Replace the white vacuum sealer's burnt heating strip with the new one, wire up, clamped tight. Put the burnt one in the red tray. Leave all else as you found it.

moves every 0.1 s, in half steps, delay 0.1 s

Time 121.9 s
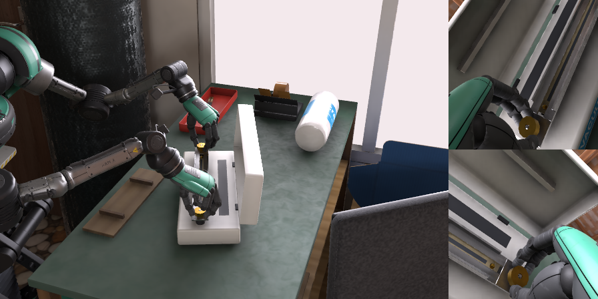C530 R485687500500600501600500492019t514530624i524564626m506562625r490540559l479540553e392642449 L484687579499600501424499565019t516471624i524436625m506438625r490460559l479460553e398677627

R500500500498616501500 L501496502498614501500
R500500500498616501500 L501498502498614501500
R500500500496616502500m500494497r499501499l500501499 L501498502498614501500
R498500501496608502500e537486621 L501496502498608501500t499486496m499509496r499499499l500499499
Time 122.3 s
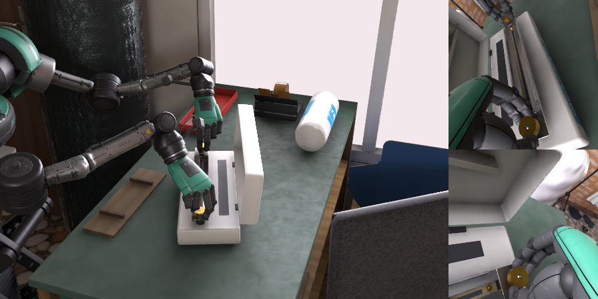C530 R485687500501600501564501423019t514529625i524563626m505561625r491541557l479541552e399643464 L484687579500600501493499600019t516471624i524435626m506438625r490459557l479459552e408666623

R498500501498570501500 L499496503498572501500
R498498501498530501500r500502499
L499496503
Rt505516495i498491497m500495498
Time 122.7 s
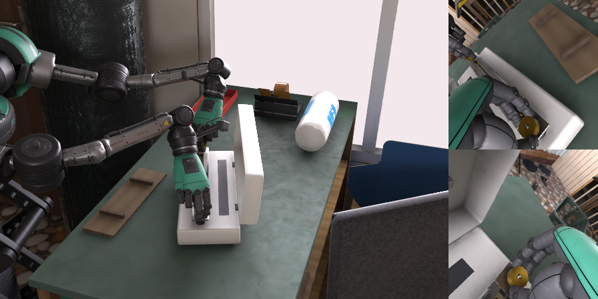C530 R485687500501600500528500404019t514529625i524563626m505561624r490542556l478541551e404641480 L484687579500600500534500594019t516471624i524436626m505438625r490458556l478458551e416654615

Rt503510497i499494498m500498499 Lt499490497i499508498m500507497r500499500
R498500501t501504500i500498500m500499500 L499496503502502499500t500497499i499503499m500502499
R497500499500504500500t499500500i500501500m500501500r500499500 L499496503502504499500t500501500i500499500m500499500r500501500
R497500499500506500500t500499500 L499496503500506500500t500501500i500499500m500499500r500501500
